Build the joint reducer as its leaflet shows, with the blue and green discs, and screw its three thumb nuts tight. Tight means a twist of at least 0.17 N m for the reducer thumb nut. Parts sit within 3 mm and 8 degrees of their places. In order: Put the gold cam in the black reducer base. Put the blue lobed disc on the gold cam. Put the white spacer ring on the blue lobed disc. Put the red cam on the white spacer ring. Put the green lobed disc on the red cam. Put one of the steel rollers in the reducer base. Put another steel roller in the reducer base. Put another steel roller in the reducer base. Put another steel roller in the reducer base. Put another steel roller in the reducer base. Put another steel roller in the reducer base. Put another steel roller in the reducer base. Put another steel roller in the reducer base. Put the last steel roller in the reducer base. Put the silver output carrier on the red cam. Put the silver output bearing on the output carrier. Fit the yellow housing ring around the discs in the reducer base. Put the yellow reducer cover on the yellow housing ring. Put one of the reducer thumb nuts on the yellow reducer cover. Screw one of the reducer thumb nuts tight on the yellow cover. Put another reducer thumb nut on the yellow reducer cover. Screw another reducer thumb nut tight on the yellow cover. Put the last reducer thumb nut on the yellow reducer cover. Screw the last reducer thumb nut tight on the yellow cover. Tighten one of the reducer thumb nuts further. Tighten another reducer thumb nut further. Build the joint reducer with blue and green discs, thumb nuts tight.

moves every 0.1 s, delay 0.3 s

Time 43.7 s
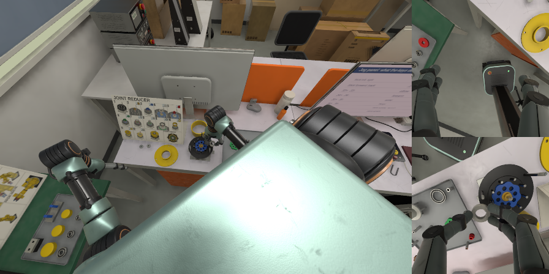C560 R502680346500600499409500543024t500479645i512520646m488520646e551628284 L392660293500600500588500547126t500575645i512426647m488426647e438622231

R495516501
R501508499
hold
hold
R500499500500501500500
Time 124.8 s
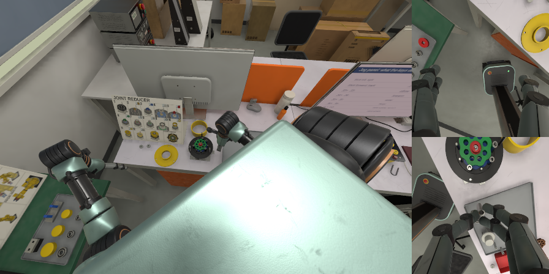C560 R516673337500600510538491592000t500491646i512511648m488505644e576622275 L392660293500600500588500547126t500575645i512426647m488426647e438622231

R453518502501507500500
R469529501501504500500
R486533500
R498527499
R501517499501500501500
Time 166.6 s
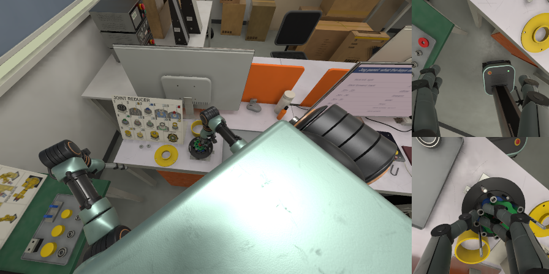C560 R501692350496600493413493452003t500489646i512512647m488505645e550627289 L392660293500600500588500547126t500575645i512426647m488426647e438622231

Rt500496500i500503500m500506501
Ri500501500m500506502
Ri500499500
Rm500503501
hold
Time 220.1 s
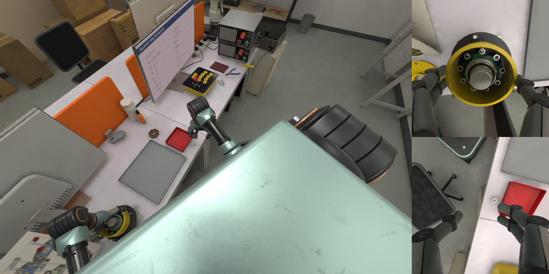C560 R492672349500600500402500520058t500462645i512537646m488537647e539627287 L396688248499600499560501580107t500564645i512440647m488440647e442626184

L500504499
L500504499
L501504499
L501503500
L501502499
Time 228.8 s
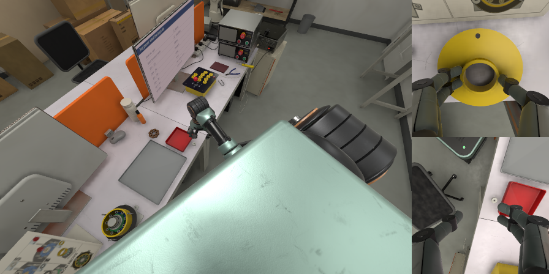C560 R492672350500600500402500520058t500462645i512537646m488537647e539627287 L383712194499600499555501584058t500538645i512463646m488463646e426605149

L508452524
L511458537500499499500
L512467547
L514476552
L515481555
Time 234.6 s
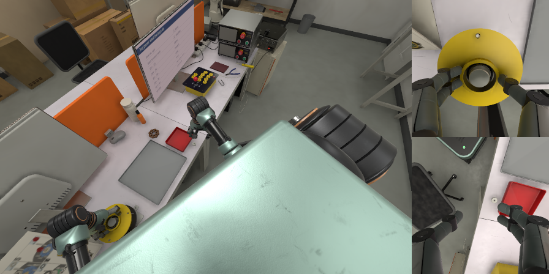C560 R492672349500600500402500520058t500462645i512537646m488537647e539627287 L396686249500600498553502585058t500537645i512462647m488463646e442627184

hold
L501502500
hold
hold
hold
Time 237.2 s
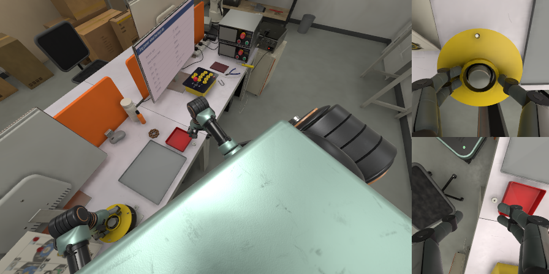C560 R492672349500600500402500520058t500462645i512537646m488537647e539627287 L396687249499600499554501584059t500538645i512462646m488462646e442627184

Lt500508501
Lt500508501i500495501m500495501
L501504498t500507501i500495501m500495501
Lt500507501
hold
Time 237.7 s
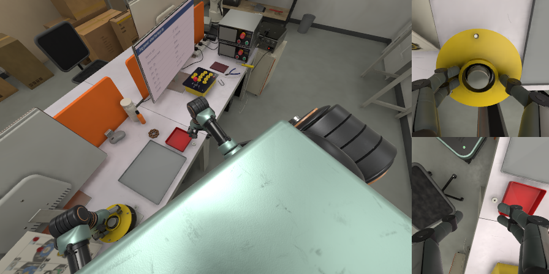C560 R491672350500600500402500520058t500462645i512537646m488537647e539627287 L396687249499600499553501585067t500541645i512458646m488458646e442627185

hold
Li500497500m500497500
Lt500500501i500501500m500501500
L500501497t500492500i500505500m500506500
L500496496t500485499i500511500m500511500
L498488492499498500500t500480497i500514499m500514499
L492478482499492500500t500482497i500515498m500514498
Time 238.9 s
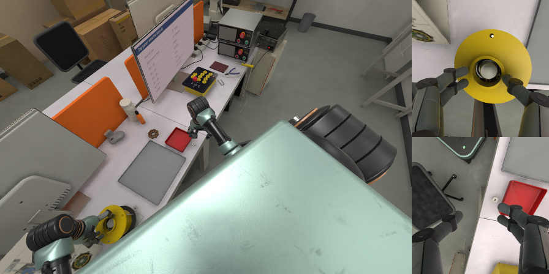C560 R491672349500600500402500520058t500462645i512537646m488537647e538627285 L391678239499600499541501591045t500536645i512474645m488474645e433623173

L474506447499476500500t500504503i500498502m500498502
L474506448499478500500t500508503i500496502m500496502
L474506448500483500500
L472507444500485500500
L471509444500484500500
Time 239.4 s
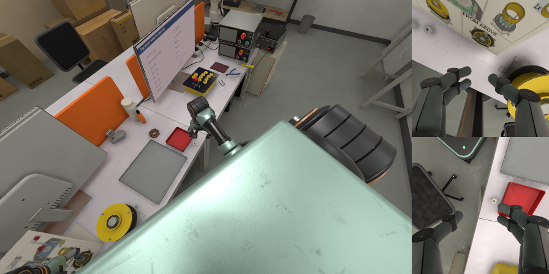C560 R492672350500600500402500520058t500462645i512537646m488537647e540627288 L376683210501600498497502600028t500522644i512477646m488477646e409592148

L472513449500479501500
L475523453499472501500
L482532462499472501500
L491539476500482501500
L497539489500493500500
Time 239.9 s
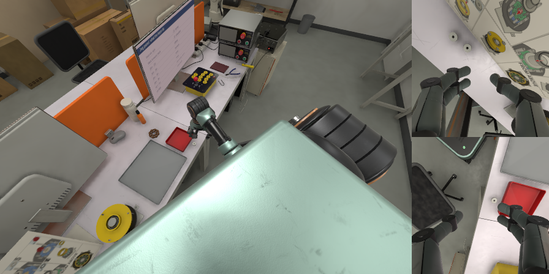C560 R492672349500600500402500520058t500462645i512537646m488537647e540627287 L359691178501600498456503590032t500525645i512476647m488476646e399573145

L501530499
L502518502
L502507501
hold
hold
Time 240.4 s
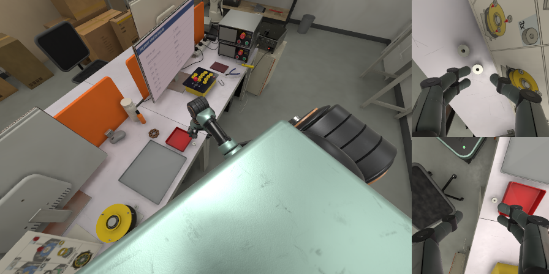C560 R492672350500600501402500520058t500462645i512537646m488537647e540627288 L356707172502600498442503581032t500525645i512476647m488476646e409594150

hold
L502503499
L502507498
L503513498
L502516498
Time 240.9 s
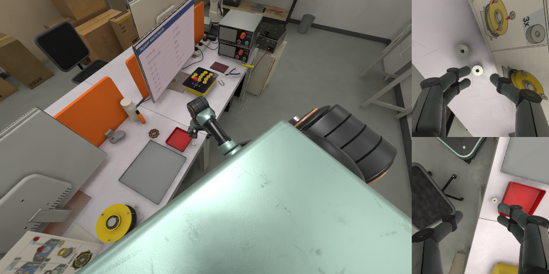C560 R492672350500600501402500520058t500462645i512537646m488537647e539627287 L356709172502600498442503582032t500525645i512476647m488476646e410596151

L502513499
L502508499
L502503500
L501500500
hold
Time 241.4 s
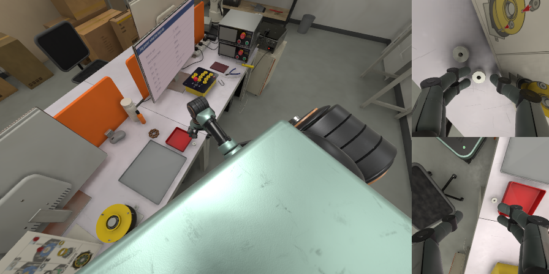C560 R492672350500600500402500520058t500462645i512537646m488537647e539627287 L357716171502600498442503582032t500525645i512476647m488476646e412603156

Lt500497500i500504500m500504500
Lt500496500i500505500
Li500505500m500505500
Lt500496500i500505500m500505500
Lt500496500i500505500m500505500
Lt500496500i500505500m500505500
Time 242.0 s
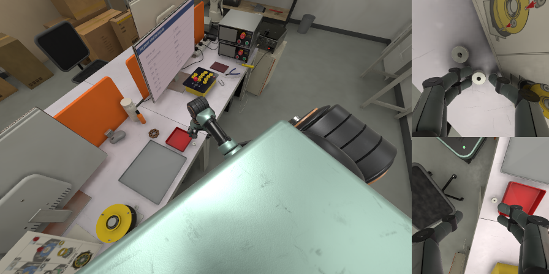C560 R492672350500600500402500520058t500462645i512537646m488537647e539627287 L357717171502600498442503582026t500522645i512479647m488479646e412604157

Lt500496500i500505500m500505500
Lt500501500i500501500m500501500
Lt500497499i500503499m500503499
Lt500493497i500505497m500505497
Lt500490496i500506497m500507497
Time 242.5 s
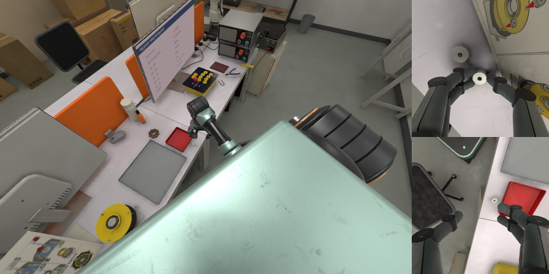C560 R492672350500600500402500520058t500462645i512537646m488537647e539627287 L357717171502600498442503582017t500518646i512485647m488484647e412603157

Lm500506498
L501499500t500491497
Li500505499m500507498
hold
L501498500
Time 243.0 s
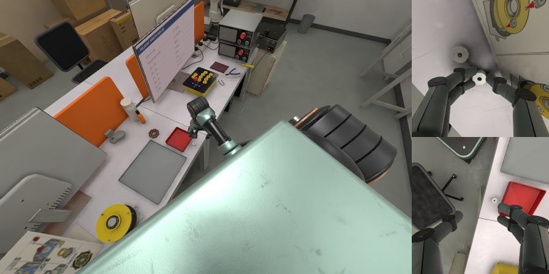C560 R492672350500600500402500520058t500462645i512537646m488537647e539627287 L357717171502600498442503582014t500517644i512486646m488485646e412604157

L501493501
L502486503
L505478513500502500500
L510473526500504500500
L514473538500507500500
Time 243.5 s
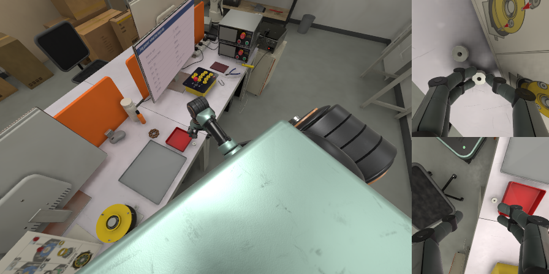C560 R492672350500600500402500520058t500462645i512537646m488537647e540627287 L357715171502600498442503582014t500517645i512486646m488484646e412603156

L517473548500509500500
L518475553500512499500
L518477553500514499500
L518478555501514499500
L518478554501511500500
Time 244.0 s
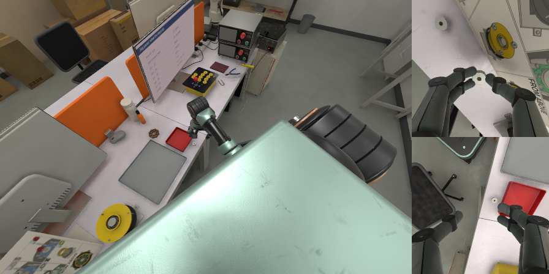C560 R492672350500600500402500520058t500462645i512537646m488537647e539627287 L363702190501600497452503588014t500517645i512486646m488484646e411596150

L519477554500508500500
L518478553500505499500
L518478555
L518478554500501500500
L518478553500499500500
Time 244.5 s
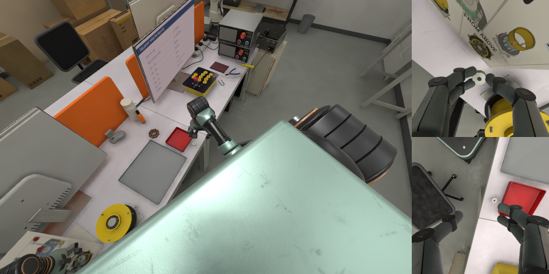C560 R492672350500600501402500520058t500462645i512537646m488537647e539627287 L372690219501600497471503596014t500517645i512486646m488484646e414606157

L518480553500498500500
L517489547
L514498539
L509506523
L504509509
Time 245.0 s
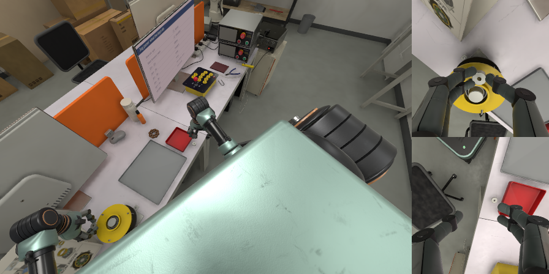C560 R492672349500600501402500520058t500462645i512537646m488537647e539627287 L381679249502600497471503596014t500517645i512486646m488484646e424622181

L502507501
hold
L500500499
hold
hold
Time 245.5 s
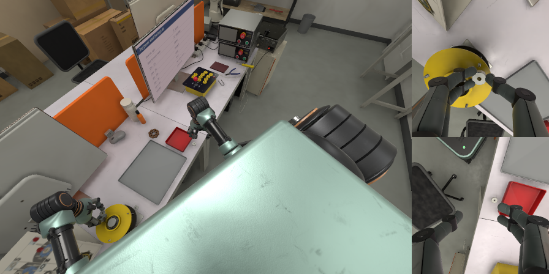C560 R492672349500600500402500520058t500462645i512537646m488537647e539627287 L385682257502600497471503596014t500517645i512486646m488484646e431626195

L499499499
L497499498
L495500497
L495500497
L496500498
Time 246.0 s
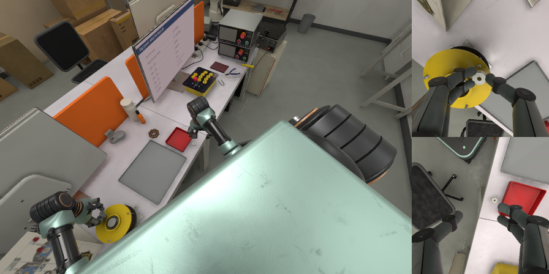C560 R492672349500600500402500520058t500462645i512537646m488537647e539627287 L384682257502600497471503596014t500517645i512486646m488484646e430626195

L496500498
L498501499
L499503499
L500504499
L501504499
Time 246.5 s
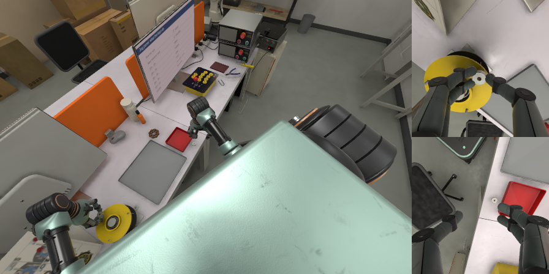C560 R492672349500600500402500520058t500462645i512537646m488537647e539627287 L381683256502600497471503596014t500517645i512486646m488484646e428626194

L501499499
hold
hold
hold
hold
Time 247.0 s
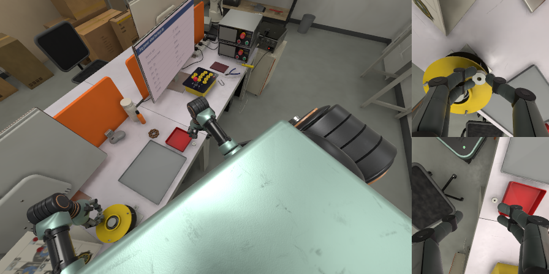C560 R492672349500600500402500520058t500462645i512537646m488537647e539627287 L381684256502600497471503596014t500517645i512486646m488484646e428626194

hold
L501499499
hold
L501500499t500493498i500506498m500508497
L501502499
L501503499
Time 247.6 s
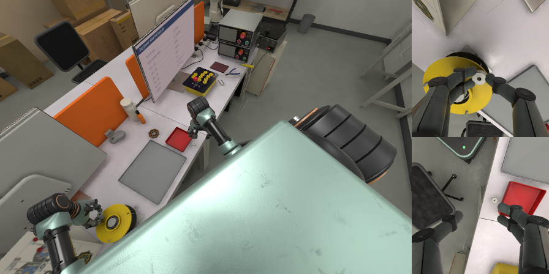C560 R492672349500600500402500520058t500462645i512537646m488537647e539627287 L381684256502600497471503596014t500517645i512486646m488484646e428626194

L501503500
L501503500
hold
L501499499
hold
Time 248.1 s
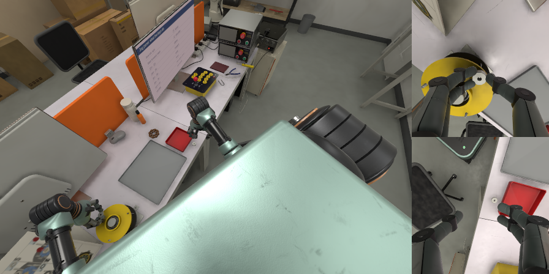C560 R492672349500600500402500520058t500462645i512537646m488537647e539627287 L381686256502600497471503596014t500517645i512486646m488485646e428626194

hold
hold
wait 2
L501499500499524500500
L501499501499549500500
L502500500500557499500
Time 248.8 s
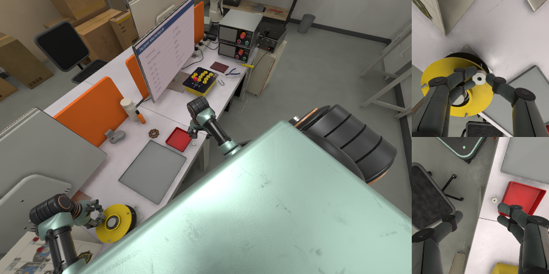C560 R492672349500600500402500520058t500462645i512537646m488537647e539627287 L381686256502600497471503596014t500517645i512486646m488485646e428626194

L502499500500557499500
L502499500500557500500
L502500499500557500500
L502499499500559500500
L502499499500559500500
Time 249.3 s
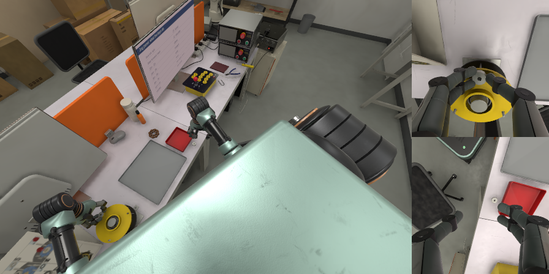C560 R492672349500600500402500520058t500462645i512537646m488537647e539627287 L382686256499600496556504582014t500517645i512486646m488485646e430626195

L502500498500558500500
L501499498500557499500
L501499498500557499500
L501500498500558500500
L501500498500558500500
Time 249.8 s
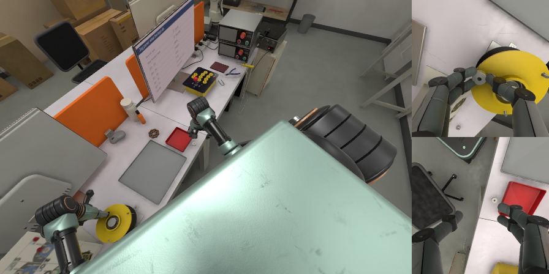C560 R492672349500600500402500520058t500462645i512537646m488537647e539627287 L382686256496600499599504488014t500517645i512486646m488485646e432626193

L500499498500558500500
L500499498500557500500
L500500499500557500500
L499500499500558500500
L499499499500558500500
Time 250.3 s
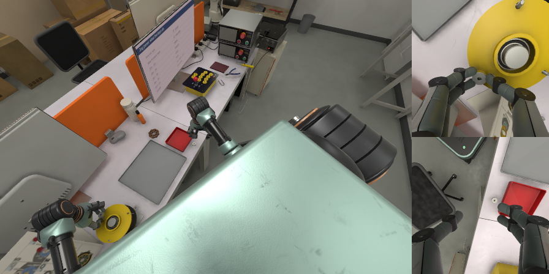C560 R492672349500600500402500520058t500462645i512537646m488537647e539627287 L382686255497600503535504406014t500517645i512486646m488485646e431626190

L499499499500556500500
L499499500500556500500
L499499500500555500500
L499499500500556500500
L500499500500555500500
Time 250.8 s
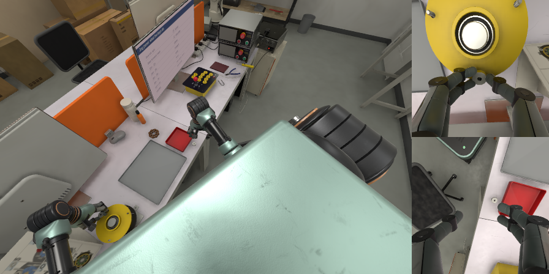C560 R492672349500600500402500520058t500462645i512537646m488537647e539627287 L381686255501600504435504424014t500517645i512486646m488485646e428625189

L500500501500556500500i500505498m500507498
L500500501500555500500t500497499i500502499m500503499
L500499501500555500500t500501500i500499500m500499500
L500499500500540500500t500502500i500498500m500498500
L501499500500519500500t500503500i500497500m500497500
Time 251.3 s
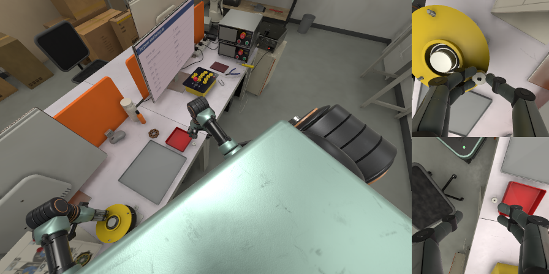C560 R492672349500600500402500520058t500462645i512537646m488537647e539627287 L381686256504600500402504519014t500517645i512486646m488485646e427625192

hold
Lt500501500
hold
hold
hold
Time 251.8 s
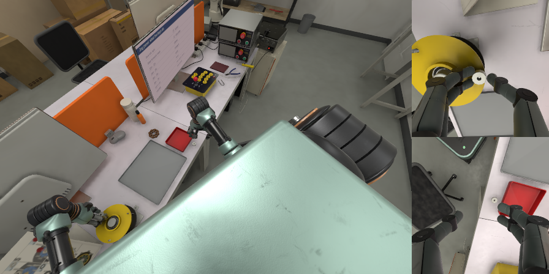C560 R492672349500600500402500520058t500462645i512537646m488537647e539627287 L381686256504600498421504561021t500520645i512482647m488481646e427625193

L501500499i500499500
Li500498500
Lt500501500
L500499499m500499500
hold
L501499499500495500500
L501499499500475500500
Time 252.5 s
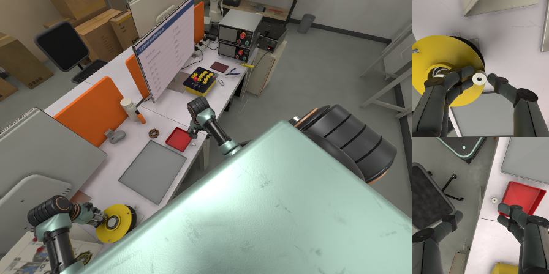C560 R492672349500600500402500520058t500462645i512537646m488537647e539627287 L381686256504600498421504561023t500520645i512481647m488481646e427625193

L501499498500455501500
L501499498500446501500
L502499498500445500500
L502499498500444500500
L501499499500445500500
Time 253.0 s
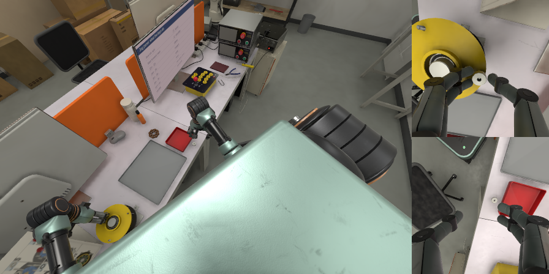C560 R492672349500600500402500520058t500462645i512537646m488537647e539627287 L381686255503600500402503520024t500521645i512480647m488480647e427625192

L501499500500444500500
L502499499500444500500
L503500499500444500500
L502500499500442500500
L502499500500442500500
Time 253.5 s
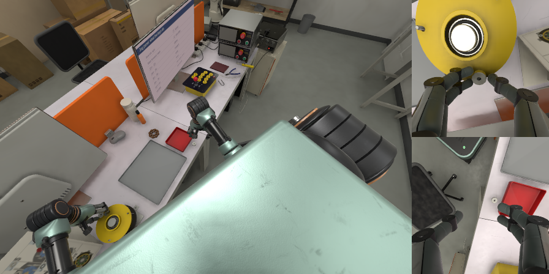C560 R492672349500600500402500520058t500462645i512537646m488537647e539627287 L381686255502600503433503426024t500521645i512480647m488480647e428625190

L502499500500441500500
L502499500500442500500
L501499501500442500500
L501499501500441500500
L501499500500442500500
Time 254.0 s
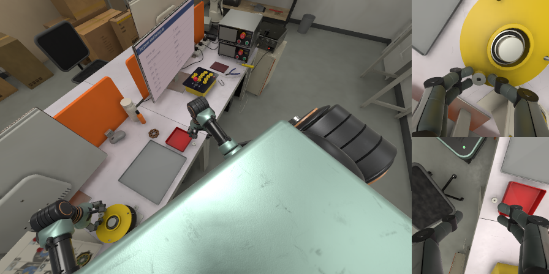C560 R492672349500600500402500520058t500462645i512537646m488537647e539627287 L382686255498600503533503406024t500521645i512480647m488480647e430625189

L501499500500442500500
L501499501500443500500
L501499501500443501500
L501499501500441501500
L500499500500441500500
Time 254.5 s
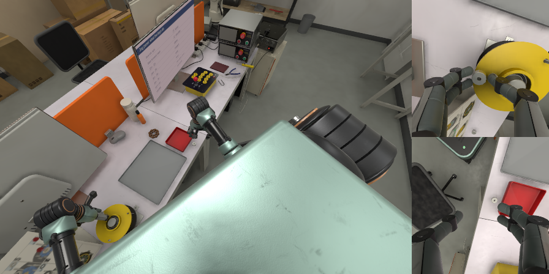C560 R492672349500600500402500520058t500462645i512537646m488537647e539627287 L382686256497600500599503486024t500521645i512480647m488480647e431626191

L499499500500443500500
L499499500500443500500
L500499500501441500500t500499500i500502500m500502500
L499499499500442501500t500496500i500505500m500505500
L499499499500443501500
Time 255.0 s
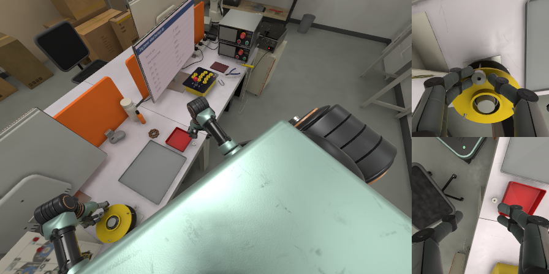C560 R492672349500600500402500520058t500462645i512537646m488537647e539627287 L382686256498600497559503581024t500521645i512480647m488480647e431626194

L500499500500459500500t500496500i500505500m500505500
L501499500500482500500t500496500i500501500m500499500
Lt500498499i500502499m500503499
Lt500495498i500505498m500506498
L501499499500501500500t500495498i500506498
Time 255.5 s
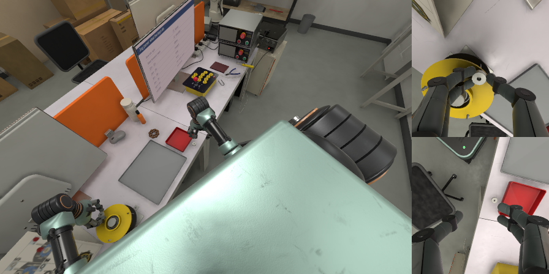C560 R492672349500600500402500520058t500462645i512537646m488537647e539627287 L381686256501600497473503596017t500517645i512484647m488483647e429626195

L502499500500518500500m500506498
L502499500500541500500t500495498
L503499500501554500500
L503499500501558500500t500493498i500506498m500506498
L503499499500558500500t500493497i500507497
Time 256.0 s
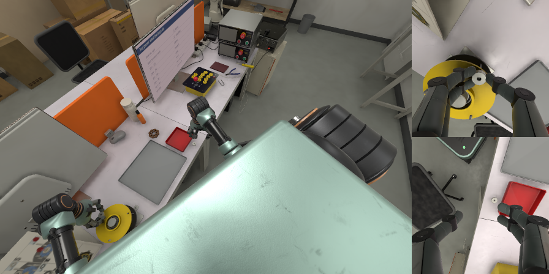C560 R492672349500600500402500520058t500462645i512537646m488537647e540627287 L382686256500600497490503599015t500517645i512485647m488484647e430626195

L503499499500558500500t500492497m500507497
L502499498500558500500
L502499498500559500500t500493497
L502499498500558500500
L502499497500557500500
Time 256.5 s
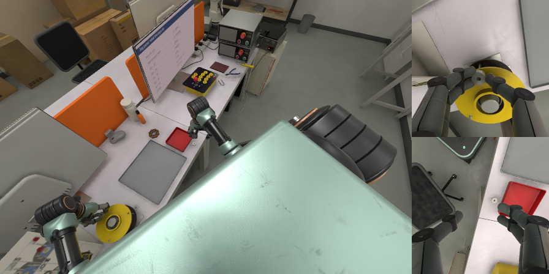C560 R492672349500600500402500520058t500462645i512537646m488537647e540627287 L382686256497600499583503556014t500516645i512485646m488484646e432626193

L501499497500558500500
L501499497500559500500
L500499498500558500500
L500499498500559500500
L500499498500559500500
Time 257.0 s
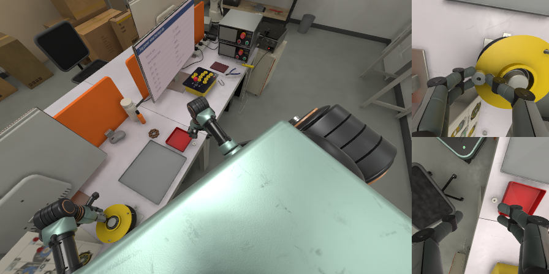C560 R492672349500600500402500520058t500462645i512537646m488537647e540627287 L382686255497600502588503453014t500516645i512485646m488484646e432626190

L500499498500559500500
L499499499500558500500
L499499499500555500500
L499498499500556500500
L499499500500555500500
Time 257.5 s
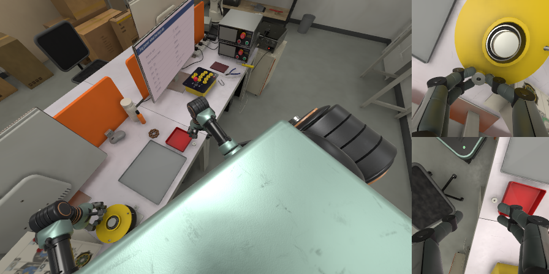C560 R492672349500600500402500520058t500462645i512537646m488537647e540627287 L382686255500600503499503400014t500516645i512485646m488484646e429625189

L500499500500555501500
L500498500500554501500
L500499501500555500500
L500499501500555500500
L501498501500556500500t500496499i500504499m500504499
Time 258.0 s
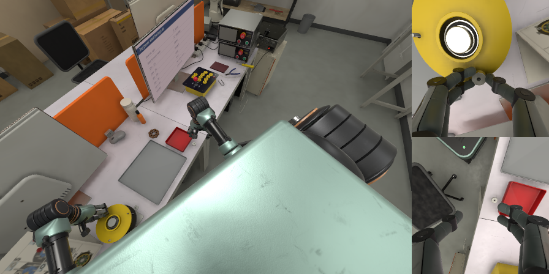C560 R492672349500600500402500520058t500462645i512537646m488537647e539627287 L381686255503600502413503451014t500516645i512485646m488484646e428625190

L501499501500555500500t500499500i500501500m500501500
L501499501500548500500t500501500i500499500m500499500
L501499500500527500500t500502500i500497500m500497500
L501499500501510500500
hold
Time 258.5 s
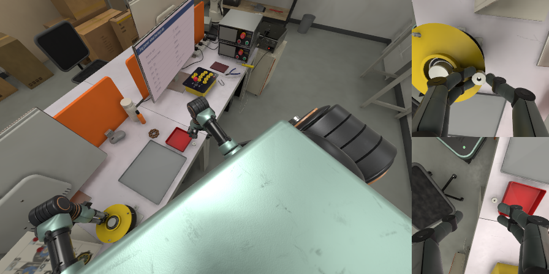C560 R492672349500600500402500520058t500462645i512537646m488537647e539627287 L381686256503600498416503555016t500517645i512484646m488483646e428626194

hold
L500499499500476500500
L500499498500453500500t500501500i500499500
L501499498500446500500
L501499498500445500500t500501500i500499500
